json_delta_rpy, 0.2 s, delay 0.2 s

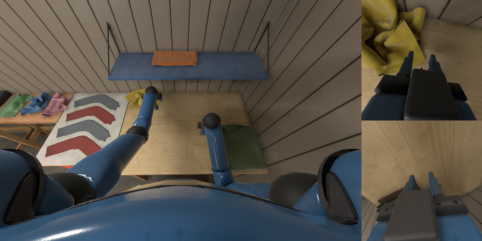R 448 -137 123, 31 0 -95, 94 -16 31, 35. L 761 185 47, 50 1 -87, 1 -100 0, 42. Base. Head 0 58. Camera 100 0 788, 53 0 -85, 0 -100 0

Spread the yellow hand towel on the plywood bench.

{"left": {"position": {"x": 0.8, "y": 1.0, "z": -3.4}}}
